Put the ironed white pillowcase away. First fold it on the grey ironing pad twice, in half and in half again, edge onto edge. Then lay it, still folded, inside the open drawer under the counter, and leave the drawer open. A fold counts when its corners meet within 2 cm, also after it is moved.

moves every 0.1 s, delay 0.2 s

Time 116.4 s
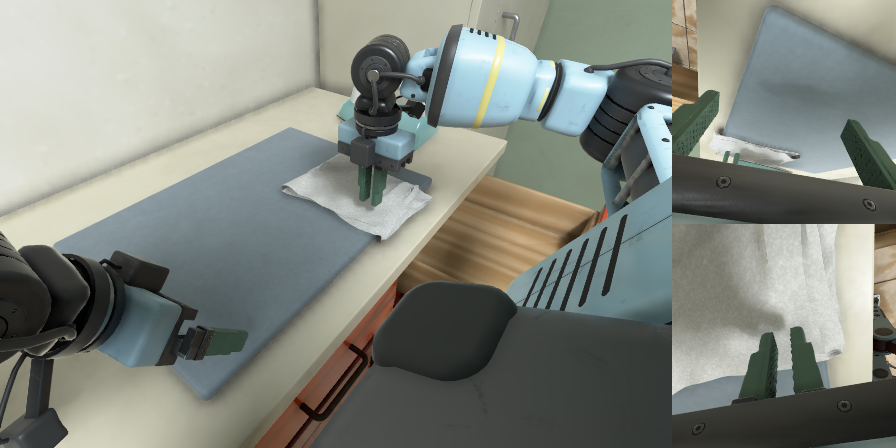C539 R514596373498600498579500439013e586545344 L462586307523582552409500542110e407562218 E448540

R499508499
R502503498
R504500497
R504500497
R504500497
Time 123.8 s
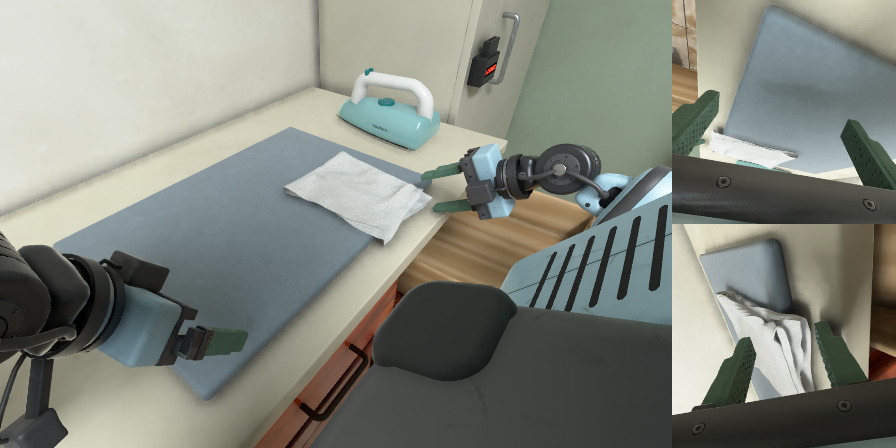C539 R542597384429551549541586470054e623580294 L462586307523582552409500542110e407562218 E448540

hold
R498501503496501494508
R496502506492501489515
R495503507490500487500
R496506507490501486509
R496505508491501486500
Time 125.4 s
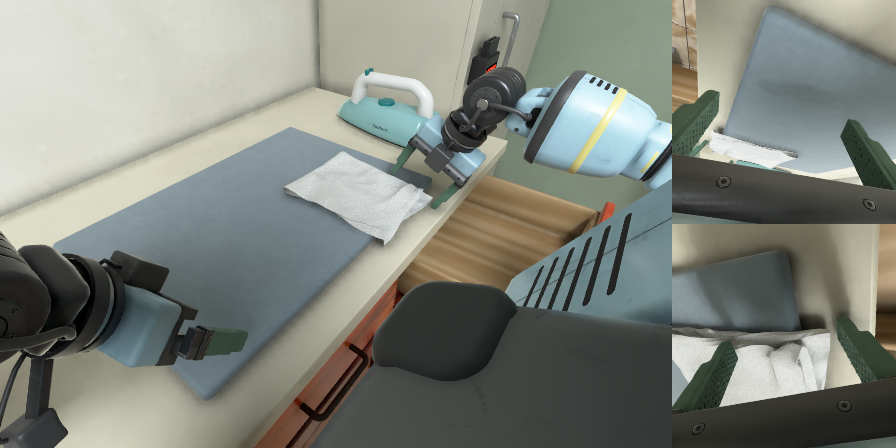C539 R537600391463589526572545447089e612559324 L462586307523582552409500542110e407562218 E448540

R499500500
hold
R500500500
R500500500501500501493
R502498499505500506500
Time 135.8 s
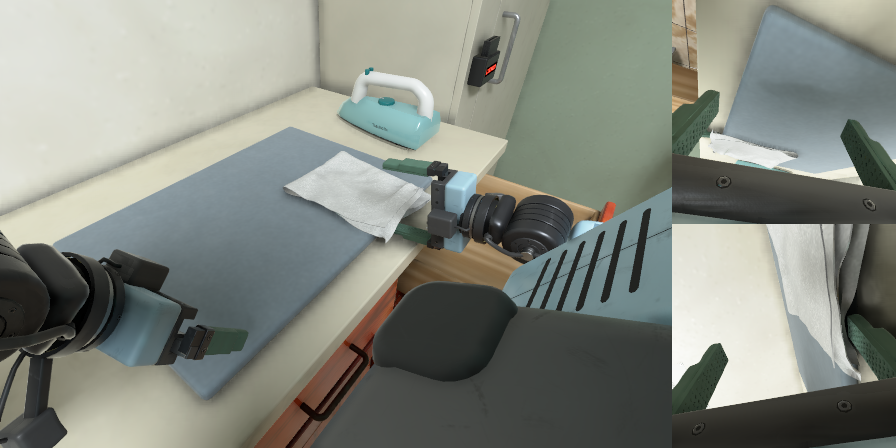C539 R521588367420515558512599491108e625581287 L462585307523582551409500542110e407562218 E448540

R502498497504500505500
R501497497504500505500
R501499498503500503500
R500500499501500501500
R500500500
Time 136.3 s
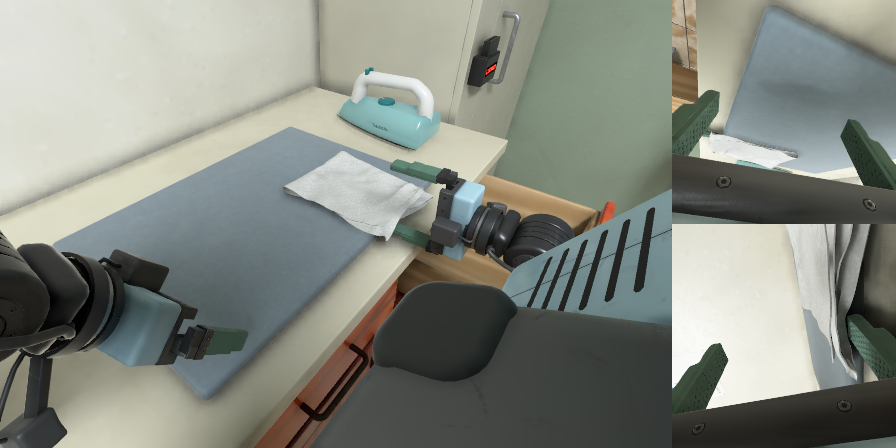C539 R522587365419502559502600498108e625583283 L462585307523582552409500542110e407562218 E448540

hold
hold
hold
R501498499501500501500
R502496499502500503500
R502495498502500503500
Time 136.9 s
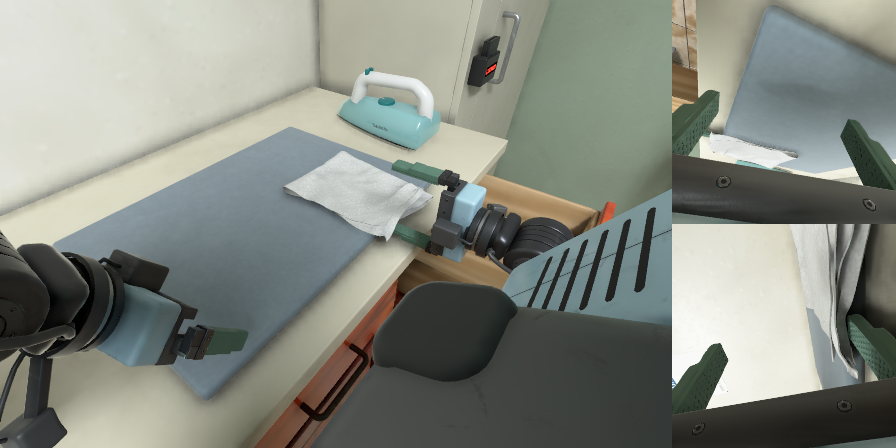C539 R522587365419501559501600499108e625583283 L462585307523582552409500542110e407562218 E448540

R502495498502500503500
R501497499502500502500
hold
hold
hold
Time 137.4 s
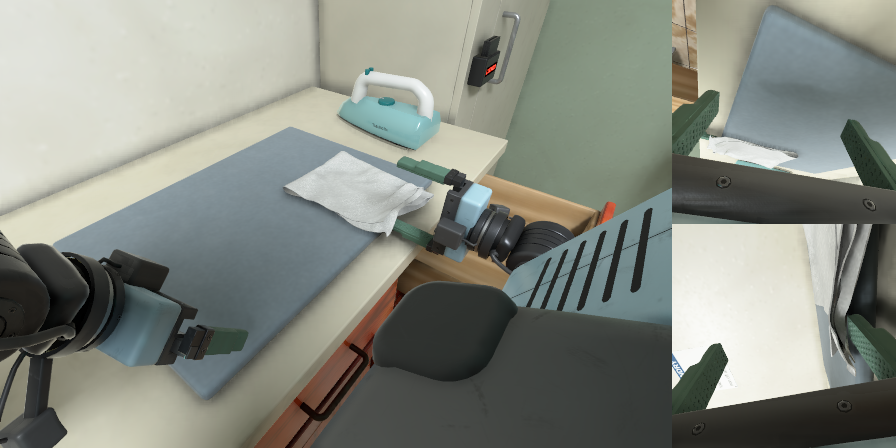C539 R523584365419495559496600503108e625583282 L462585307523582552409500542110e407562218 E448540

hold
R499501498494500504500
R498502497490500508500
R498502497493500506500
hold
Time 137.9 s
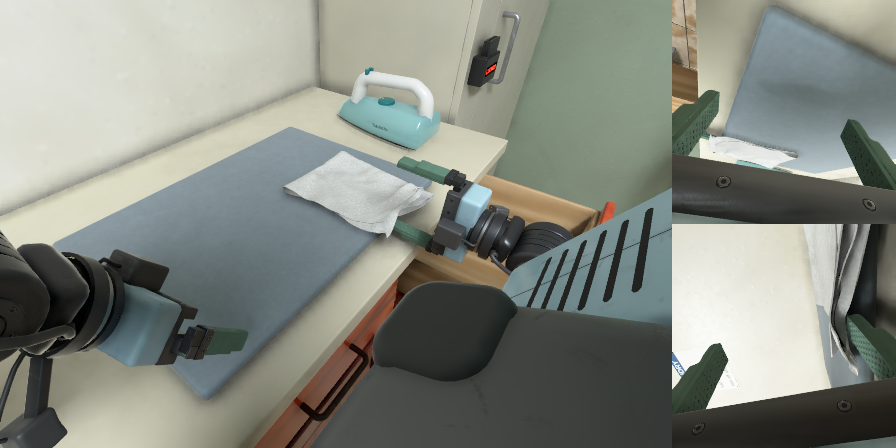C539 R523585364420495559494600500108e625584281 L462585307523582551409500542110e407562218 E448540

hold
hold
R500500501
R500502502499500499500
R501505503499500498500
R501504505
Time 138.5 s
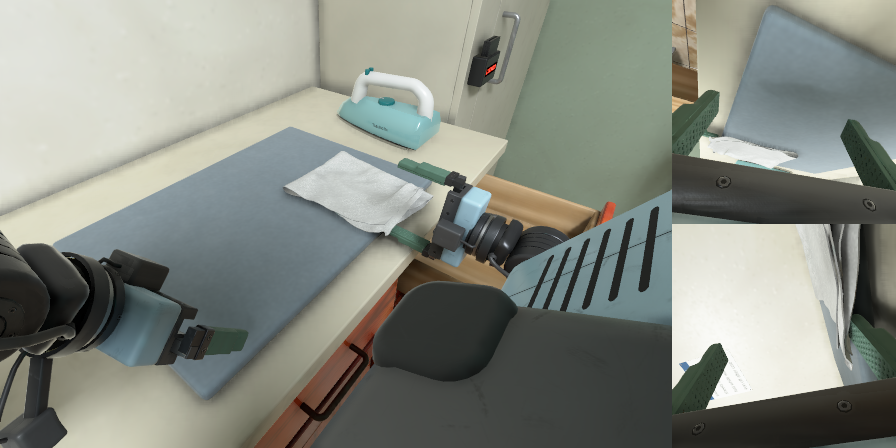C539 R522585364420495559489599493108e625585281 L462585307523582552409500542110e407562218 E448540

R501502506499500499500
R501501507
R502501507
R502500507
R502500506500500499500
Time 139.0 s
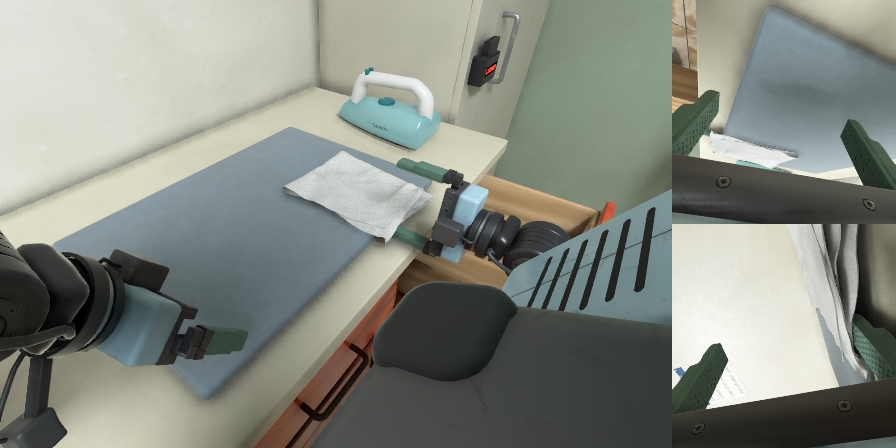C539 R523587367420498559491599492108e625583283 L462585307523582552409500542110e407562218 E448540

hold
R500501501
hold
hold
R498498501
R497497502501500499486
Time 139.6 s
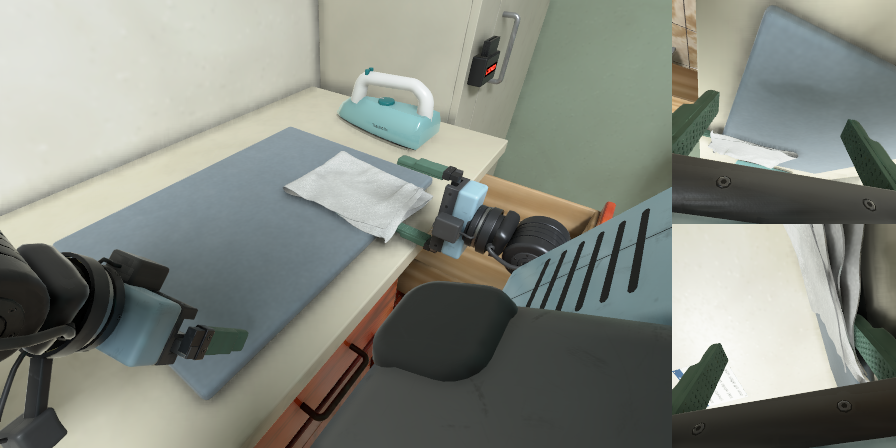C539 R523587369419498559492599492108e625581286 L462585307523582552409500542110e407562218 E448540

R497499501
R497502500502499499476
R497506500
R498507500502500500486
R498509500501500499500
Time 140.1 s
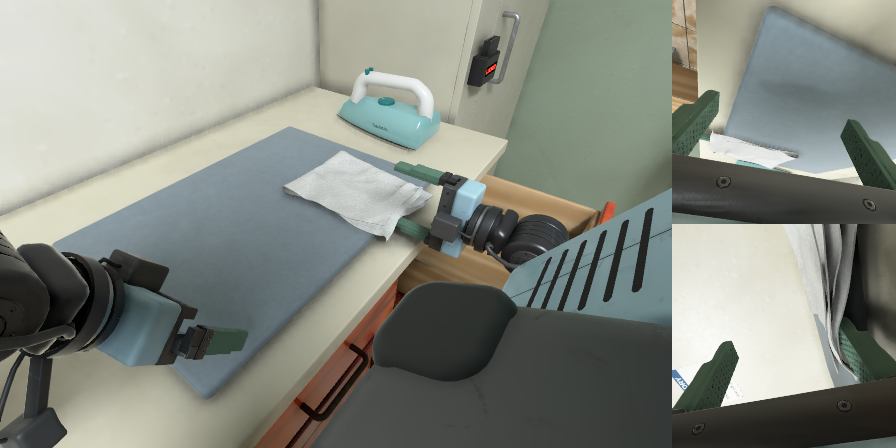C539 R523587369419500559494600492081e625582286 L462585307523582551409500542110e407562218 E448540

R498507500501500499487
R499509499
R500508500501500500486
R500509500501500499500
R499507499501500499486
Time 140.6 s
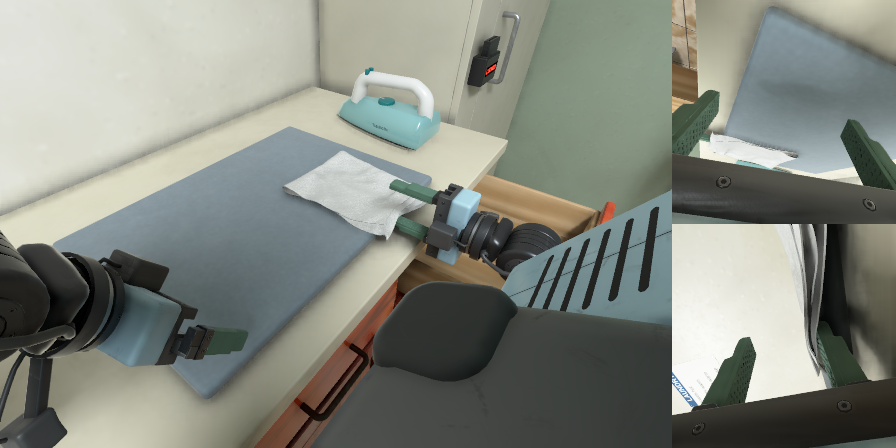C539 R522591369419499559495600495054e624584286 L462585307523582552409500542110e407562218 E448540

R500508499
R500508500500500499487
R499508500501500499500
R499507499501500499486e498504499
R499508499e498503500
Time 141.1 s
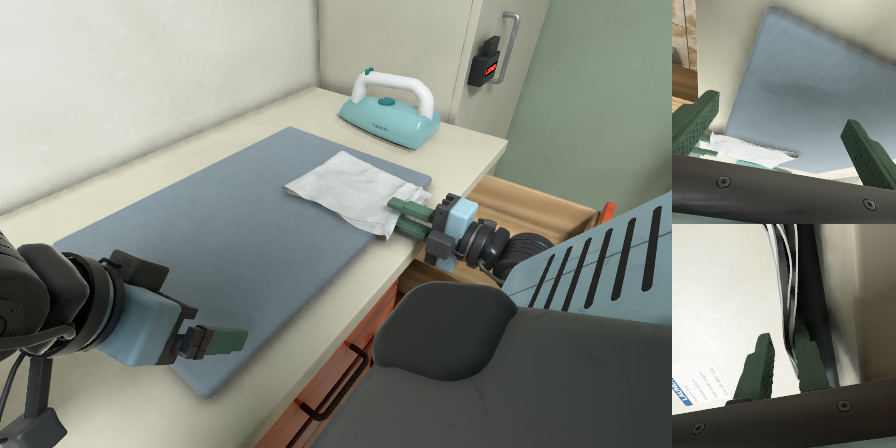C539 R522595368419500559497600496014e624584286 L462585307523582552409500542110e407562218 E448540

R500507500501500499500e499502500
R500506500e499502500
Re500500500
hold
hold
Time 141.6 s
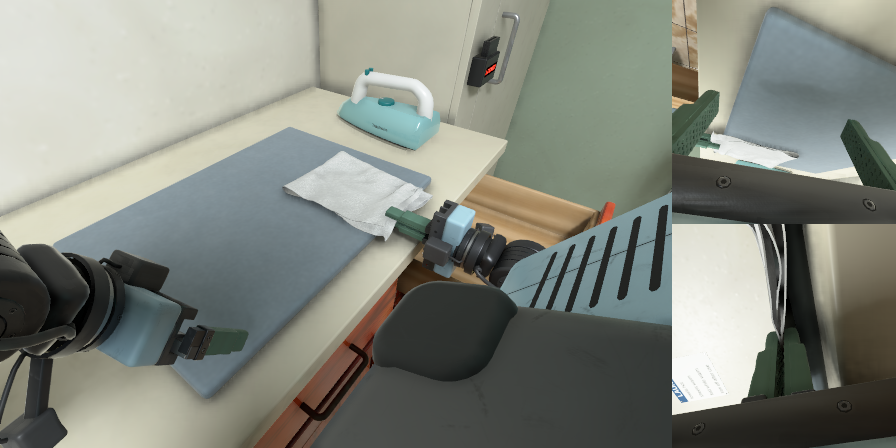C539 R522597368419498559497600499003e623586286 L462585307523582552409500542110e407562218 E448540

hold
R499499501494498493500
R499492502490497487500
R499485502489497485500e510461520
R499483501490498486500e509454522
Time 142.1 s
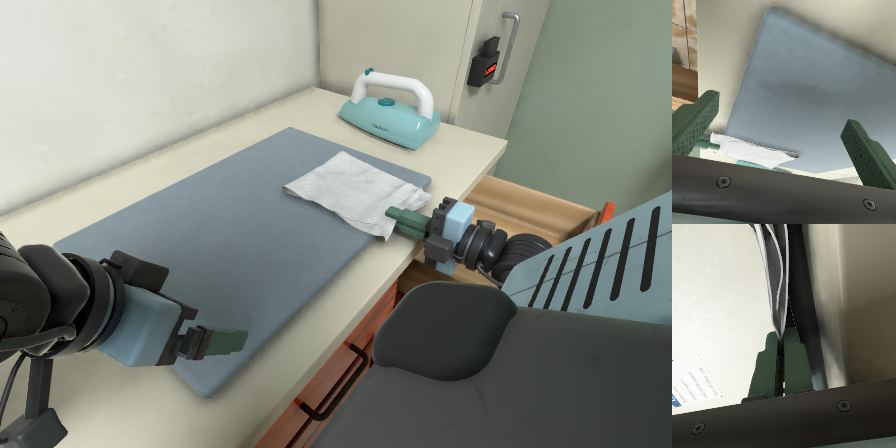C539 R522597368419506558504600494003e624584287 L462585307523582551409500542110e407562218 E448540

R499483501490498486500e505450524
R499483501490497487500e501452523
R498483502490497487500e498462520 Le500499500
R497482502490497487500e494477519 Le500499500
R496479504489497488500e492491520
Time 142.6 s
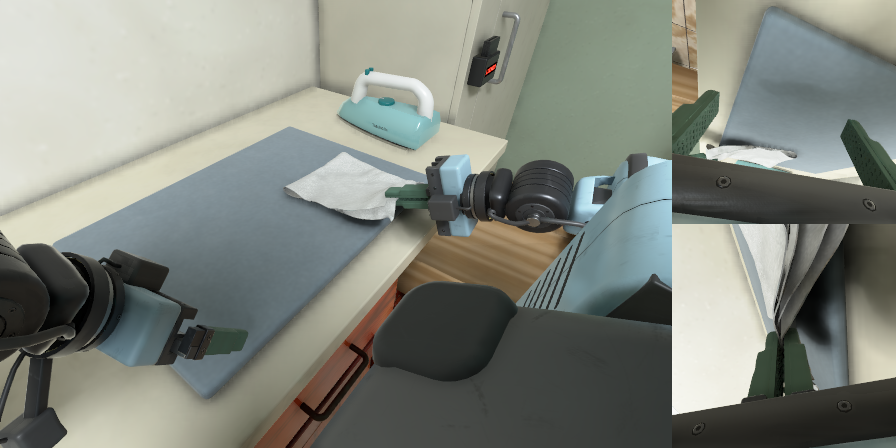C539 R521588369422538549530592477003e627559298 L462585307523582552409500542110e407562218 E448540

R496478505488497488500e488500525 Le500500500
R496477506487497488500e483503530
R496477506487497488500e481503534
R496477506488497488500e477500535
R496478506488497488500e474496536
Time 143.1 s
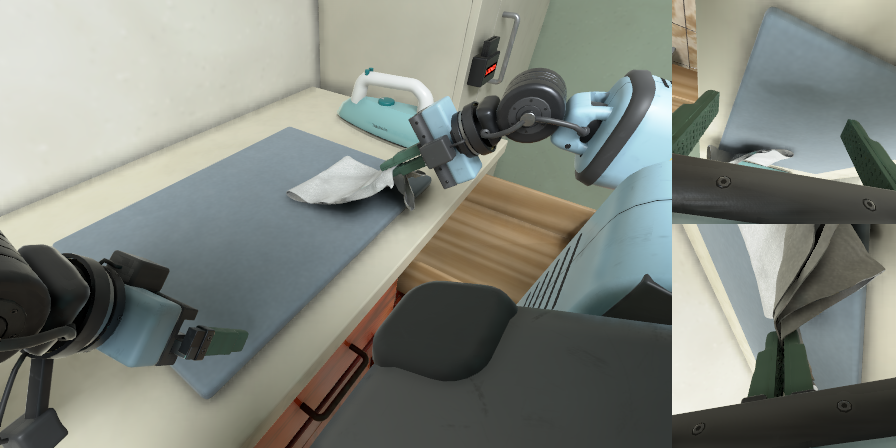C539 R519577372431564534552576461003e622554311 L462585307523582551409500542110e407562217 E448540

R496477506488498488500e472493535
R497477506488498488500
R499476506488498489500
R499476506488498489500
R500475506489498490500
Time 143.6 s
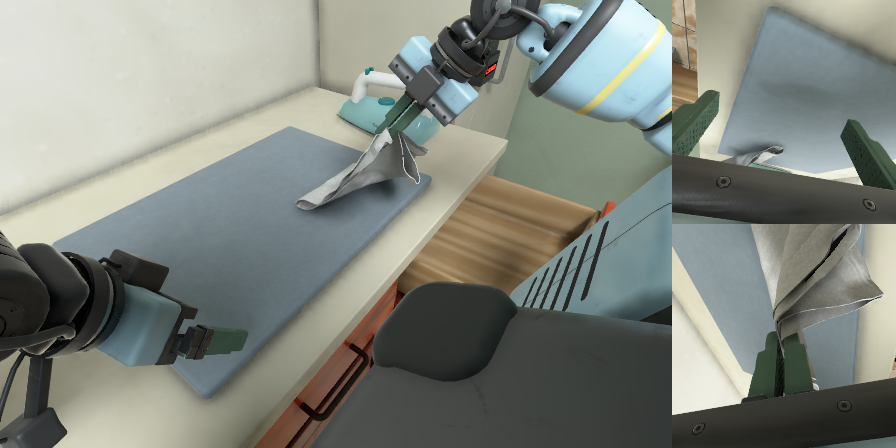C539 R517564375446583514568553450003e608551329 L462585307523582552409500542110e407562218 E448540

R500476507490499490500
R501476507490499491500
R502475506490499491500
R502477505491499492500
R501481505492499493500
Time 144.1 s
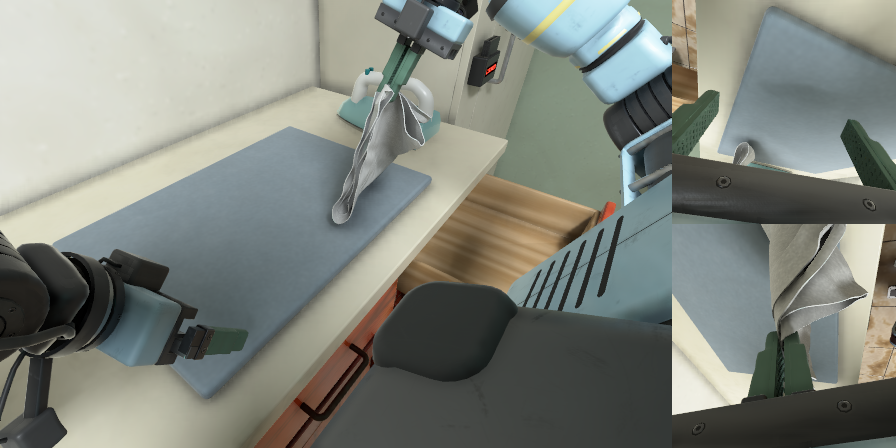C539 R517551379461592495577529443003e591543341 L462585307523582552409500542110e407562218 E448540

R501485504494500494500e482479505
R501491502497500496500e493484500
hold
hold
hold
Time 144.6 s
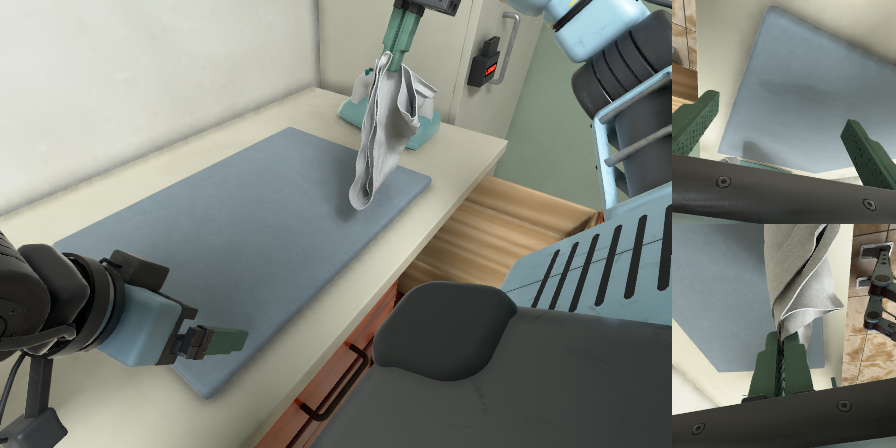C539 R518543381471594485580515442003e580534345 L462585307523582552409500542110e407562218 E448540

hold
hold
hold
hold
hold
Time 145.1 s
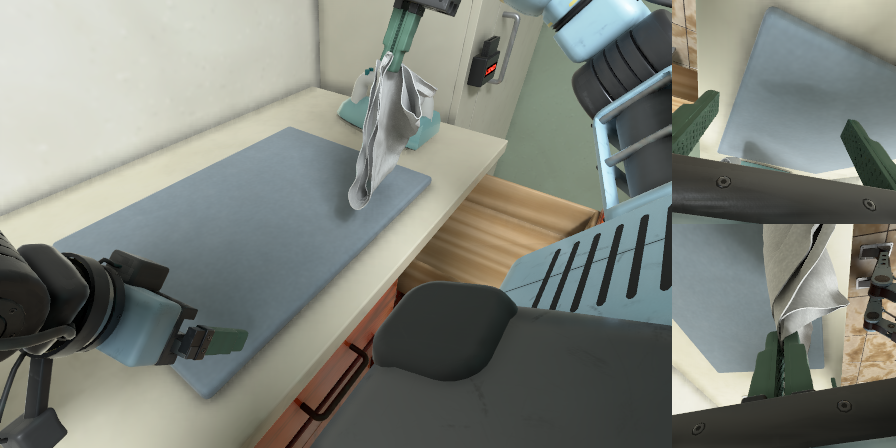C539 R518543381471594485580515442003e580534345 L462585307523582552409500542110e407562218 E448540

hold
hold
hold
hold
hold
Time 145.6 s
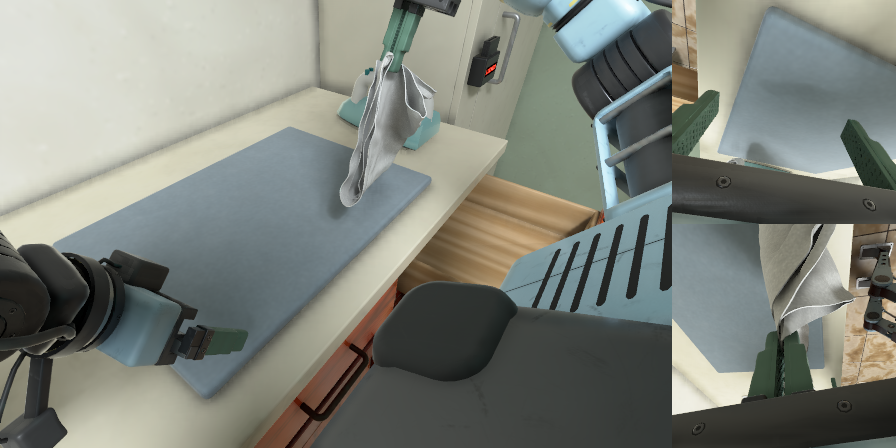C539 R518543381471594485580515442003e580534345 L462585307523582552409500542110e407562218 E448540

hold
hold
hold
hold
hold
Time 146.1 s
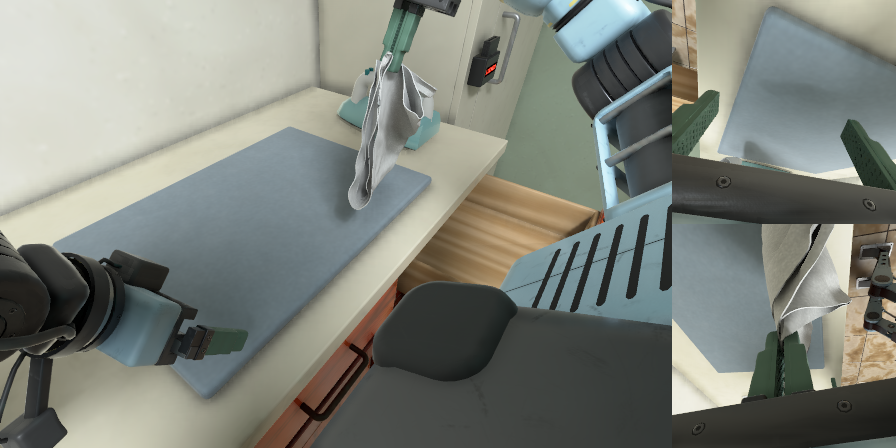C539 R518543381471594485580515442003e580534345 L462585307523582552409500542110e407562218 E448540

hold
hold
hold
hold
hold
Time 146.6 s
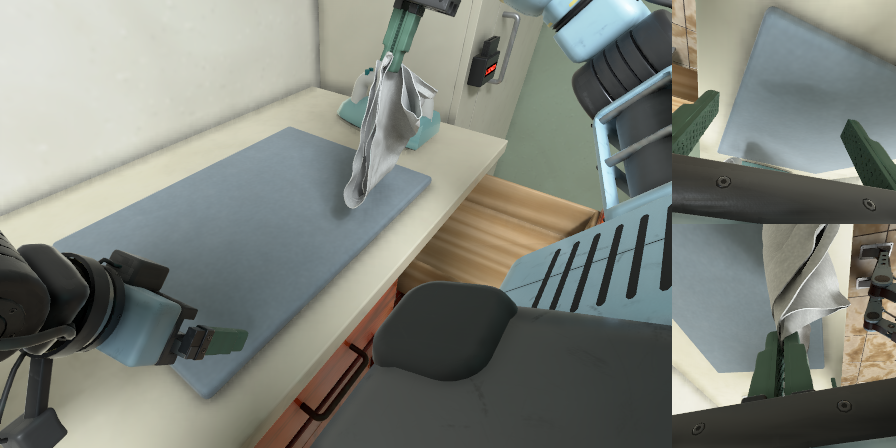C539 R518543381471594485580515442003e580534345 L462585307523582552409500542110e407562218 E448540

hold
hold
hold
hold
hold
